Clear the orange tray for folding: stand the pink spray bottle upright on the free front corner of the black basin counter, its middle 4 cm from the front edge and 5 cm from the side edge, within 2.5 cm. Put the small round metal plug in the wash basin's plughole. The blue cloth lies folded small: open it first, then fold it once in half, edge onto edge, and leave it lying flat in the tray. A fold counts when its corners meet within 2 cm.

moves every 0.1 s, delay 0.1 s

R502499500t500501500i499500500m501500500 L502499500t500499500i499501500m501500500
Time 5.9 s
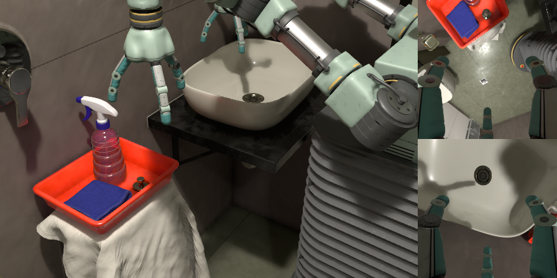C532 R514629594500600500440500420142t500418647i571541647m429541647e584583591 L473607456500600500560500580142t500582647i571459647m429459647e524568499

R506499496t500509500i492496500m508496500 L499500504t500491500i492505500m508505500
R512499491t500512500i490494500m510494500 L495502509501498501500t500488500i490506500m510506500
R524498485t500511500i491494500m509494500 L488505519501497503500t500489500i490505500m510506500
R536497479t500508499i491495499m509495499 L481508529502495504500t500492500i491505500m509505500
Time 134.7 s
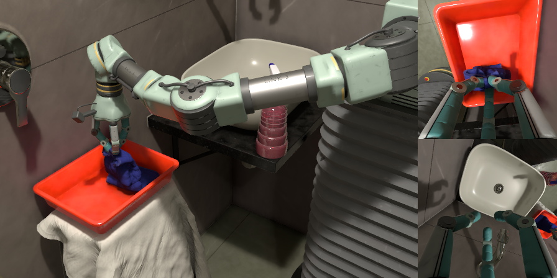C532 R538577616500600500440500420030t500477647i520512647m480512647e604539600 L438664490493599493402494520005t500509646i505492646m487497646e497608448

L482533473497496504500
L482533473497496505500
L483533472497496504500
L483532473497495505500
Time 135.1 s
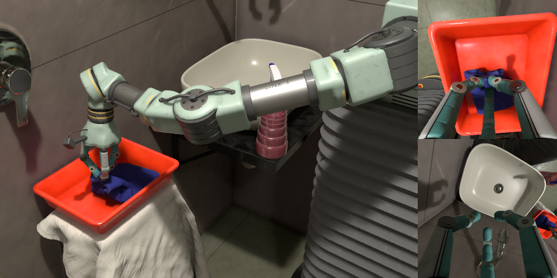C532 R538577616500600500440500420030t500477647i520512647m480512647e604539600 L431676480489599489402491515005t500509646i505492646m487497646e498612448

L486527477497496504500
L490521482497497503500
L495511489
hold
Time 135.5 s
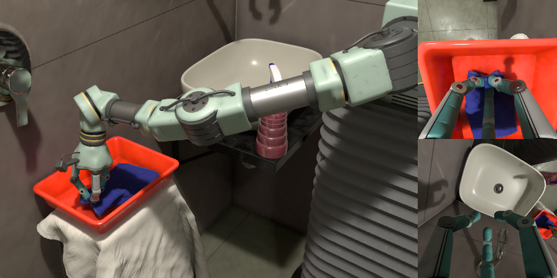C532 R538577616500600500440500420030t500477647i520512647m480512647e604539600 L427685473486598485401488511005t500509646i505492646m487497646e499614452

hold
L503498500500500501500
hold
hold
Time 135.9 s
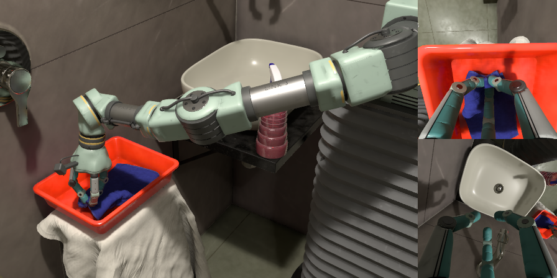C532 R538577616500600500440500420030t500477647i520512647m480512647e604539600 L427685473486598485401487511005t500509646i505492646m487497646e499615452

hold
L500498497500501500500
L497498495500503500500
L495499494499504500500
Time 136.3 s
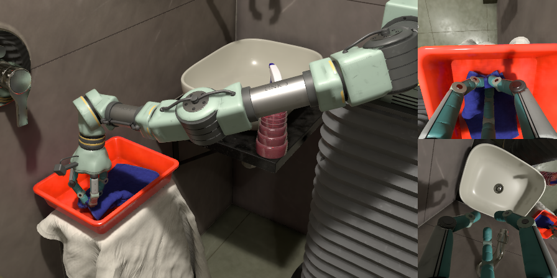C532 R538577616500600500440500420030t500477647i520512647m480512647e604539600 L426685472486598486402488512005t500509646i505492646m487497646e499614453

L495499494499504500500
L498498495
hold
hold
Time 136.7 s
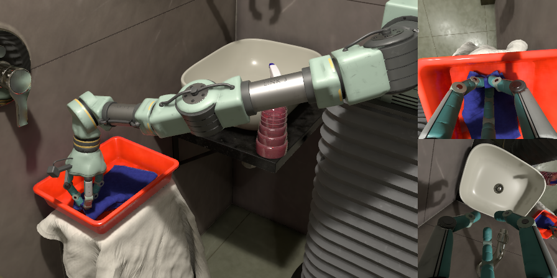C532 R538577616500600500440500420030t500477647i520512647m480512647e604539600 L424686470486598485402488516005t500509646i505492646m487497646e498613457

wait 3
Lt500470478i467524465m538518466
Lt500479486i476519477m530513478
Lt500499496i497507494m510501494
Lt500513500i513497500m494492500
Lt500514501i516495501m492490501
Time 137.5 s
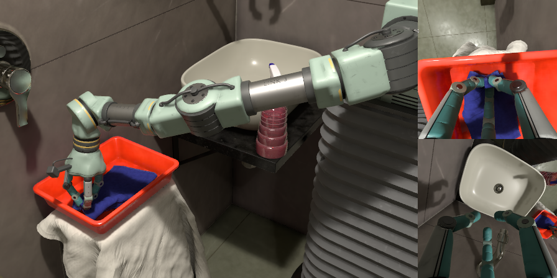C532 R538577616500600500440500420030t500477647i520512647m480512647e604539600 L424686470486598485402488516007t500512645i506493646m486497646e498613457

Lt500514501i517494501m491489501
Lt500506501i509496501m494495501
Lt500501500i502499500m498499500
Lm501501500
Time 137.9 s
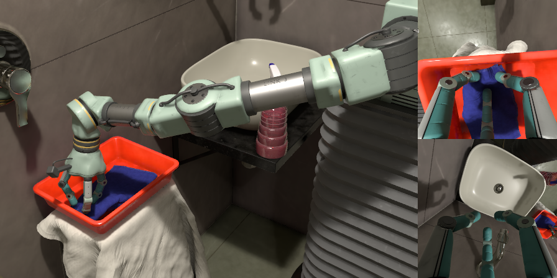C532 R538577616500600500440500420030t500477647i520512647m480512647e604539600 L424686470486598485402488516034t500525647i522488646m478487647e498613457

Lm501501500
L504496500t500499500
L503489499
L503481499
L505469502500501500500
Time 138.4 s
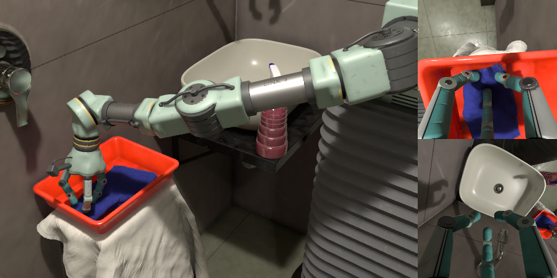C532 R538577616500600500440500420030t500477647i520512647m480512647e604539600 L423683470485598485402488516032t500524647i521488646m479488647e498612455

L508462508501502499500
L515461521503504498500e495488489
L521466536506507496500
L527471546507509496500
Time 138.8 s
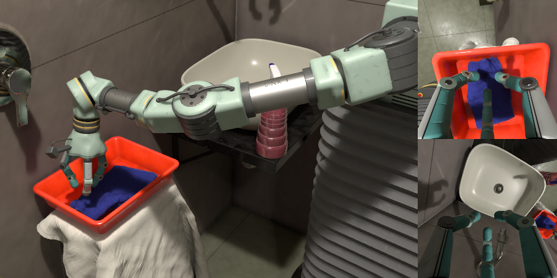C532 R538577616500600500440500420030t500477647i520512647m480512647e604539600 L428670479487599490403490521032t500524647i521488646m479488647e497609449

L529473551507509495500
L529476550507509495500
L527477548507508495500
L522482539506507496500
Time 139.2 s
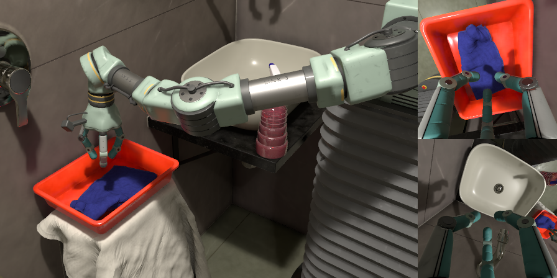C532 R538577616500600500440500420030t500477647i520512647m480512647e604539600 L436664494491600498405492530032t500524647i521488646m479488647e497608451

L517486528504505497500
L511491515503503498500
L506495507
hold
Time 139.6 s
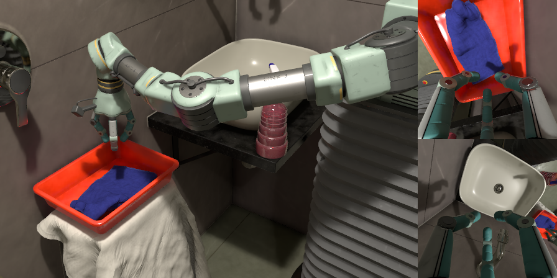C532 R538577616500600500440500420030t500477647i520512647m480511647e604539600 L439660502494600503406493534032t500524647i521488646m479488647e496607454

hold
hold
L502498499500493500500t500502500i501499500m498499500
L502498499500485500500
L502498499501473500500
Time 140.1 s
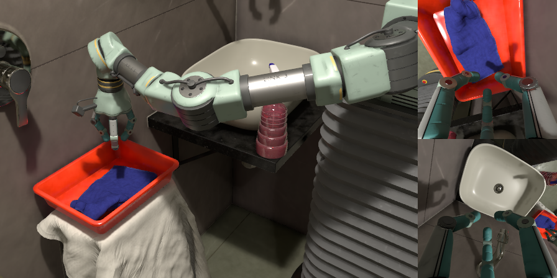C532 R538577616500600500440500420030t500477647i520512647m480512647e604539600 L440660502494600503404494527034t500525647i522488646m478487647e496607454

L502498500502463499500
L502498500503454499500
L501498500503449499500
L501498500503447499500
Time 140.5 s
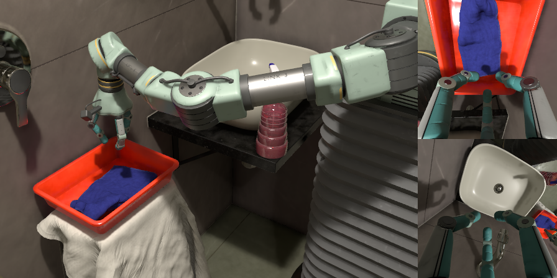C532 R538577616500600500440500420030t500477647i520512647m480512647e604539600 L440660502494600503401494485036t500526647i522487646m477487647e496606454

L502498500504447498500
L502498500504447498500
L502498499504447498500e499495502
L502498499503447498500
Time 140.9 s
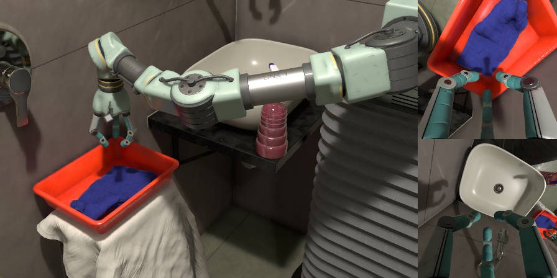C532 R538577616500600500440500420030t500477647i520512647m480512647e604539600 L439660502494600503429498430036t500526647i522487646m477487647e496605453

L502498499503446499500
L502498500503446499500
L502498500503446499500
L502498500503447498500
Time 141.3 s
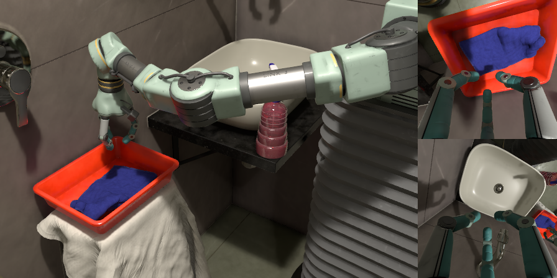C532 R538577616500600500440500420030t500477647i520512647m480512647e604539600 L439660502493600503494502400036t500526647i522487646m477487647e496604452

L502498499503447498500
L502498500504447498500
L502498500504447499500
L502498500503449499500
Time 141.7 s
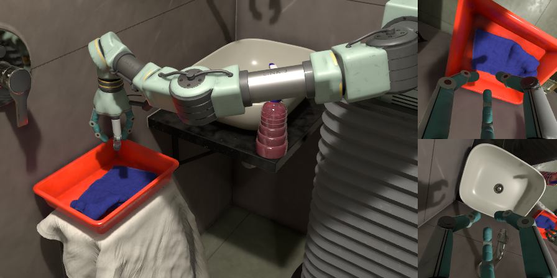C532 R538577616500600500440500420030t500477647i520512647m480512647e604539600 L439660502494600503547505412036t500526647i522487646m477487647e496603452

L502498500503452499500
L502498500502461499500
L501499500502471499500
L500503502501483499500
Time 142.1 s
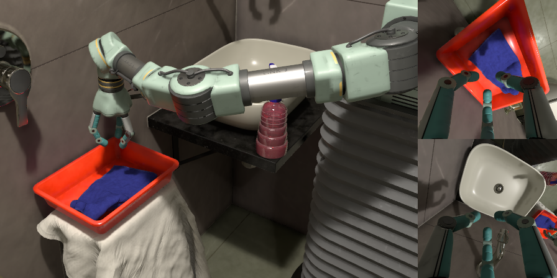C532 R538577616500600500440500420030t500477647i520512647m480512647e604539600 L439660502494600503586507449036t500526647i522487646m477487647e495602452

L500510505
L498520509
L496529512
L495535515
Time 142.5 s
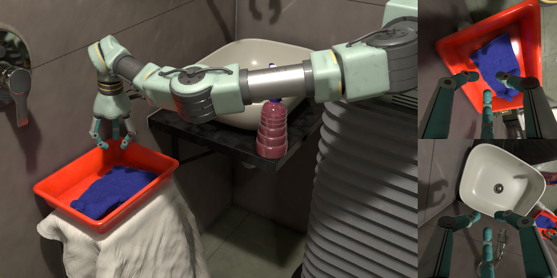C532 R538577616500600500440500420030t500477647i520512647m480512647e604539600 L438665504494600503591506458036t500526647i522487646m477487647e496605458

L495536515
L496529513
L498521509
L500511504
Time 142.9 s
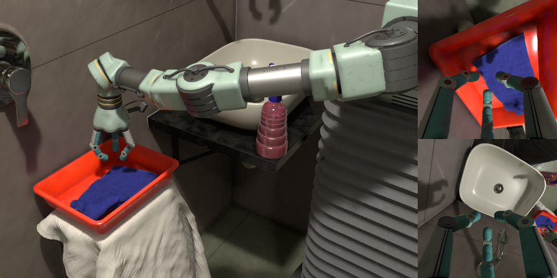C532 R538577616500600500440500420030t500477647i520512647m480512647e604539600 L436677509495600503591506458036t500526647i522487646m477487647e499608472

hold
hold
hold
L504497499
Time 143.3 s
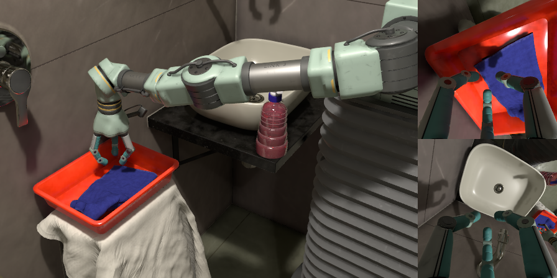C532 R538577616500600500440500420030t500477647i520512647m480512647e604539600 L435680510494600503591506458036t500526647i522487646m477487647e500608476

hold
L505498499500498500500
L506499498500496500500
L509502497500492499500
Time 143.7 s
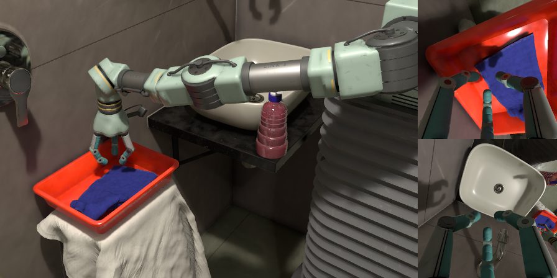C532 R538577616500600500440500420030t500477647i520512647m480512647e604539600 L435680510494600502591506460036t500526647i522487646m477487647e500608475

L511504495500487498500
L513506495499483497500
L514507495499480497500
L514508496499480497500
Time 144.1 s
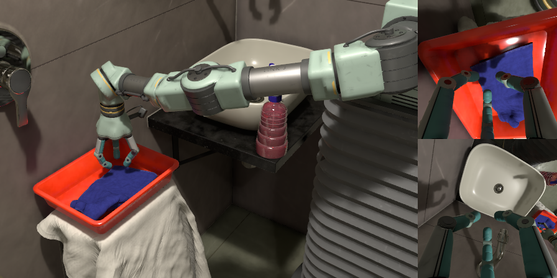C532 R538577616500600500440500420030t500477647i520512647m480512647e604539600 L438682509497600501597503477036t500526647i522487646m477487647e500610473

L513508496499481497500
L511508496500485498500
L509508497500489498500
L507509497
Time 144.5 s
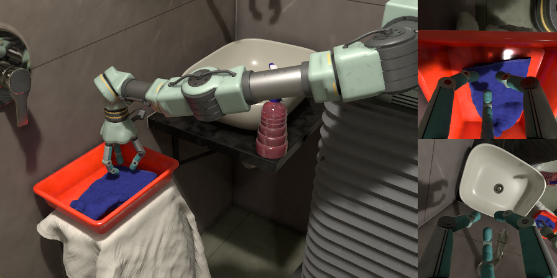C532 R538577616500600500440500420030t500477647i520512647m480512647e604539600 L441686508500600500600500496036t500526647i522487646m477487647e500613471

L506509499
L505508499
hold
hold
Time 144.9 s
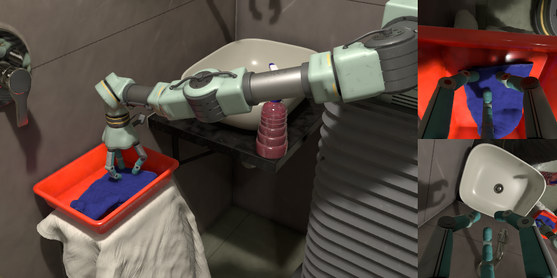C532 R538577616500600500440500420030t500477647i520512647m480512647e604539600 L442690508501600500600499498036t500526647i522487646m477487647e501614473

hold
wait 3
L505497498
hold
hold
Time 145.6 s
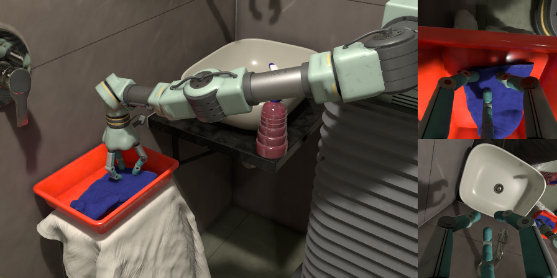C532 R538577616500600500440500420030t500477647i520512647m480512647e604539600 L442690508501600500600499498036t500526647i522487646m477487647e501614472

hold
hold
L505498499t500495500i496502500m504502500
L507498498e499499494
